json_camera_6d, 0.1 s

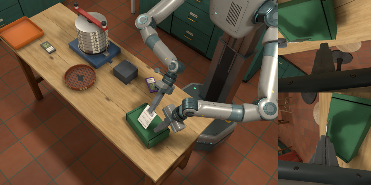R 66 92 1482, -47 85 25, 57 8 81, 0. L 91 191 1429, -53 49 70, 42 86 -28, 0. Base. Camera 1420, 2 -59 -80
{"right": {"position": [0.066, 0.092, 1.482], "rotation": [-0.671, -0.525, 0.525, 0.574, 0.081, 0.815], "gripper": 0.000}, "left": {"position": [0.091, 0.191, 1.429], "rotation": [0.738, -0.148, 0.658, 0.423, 0.862, -0.280], "gripper": 0.000}, "base": [0.000, 0.000, 0.000]}

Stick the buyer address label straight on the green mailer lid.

{"right": {"position": [0.072, 0.106, 1.508], "rotation": [-0.670, -0.525, 0.524, 0.574, 0.081, 0.815], "gripper": 0.000}, "left": {"position": [0.063, 0.175, 1.463], "rotation": [0.739, -0.148, 0.658, 0.423, 0.861, -0.281], "gripper": 0.000}, "base": [0.000, 0.000, 0.000]}
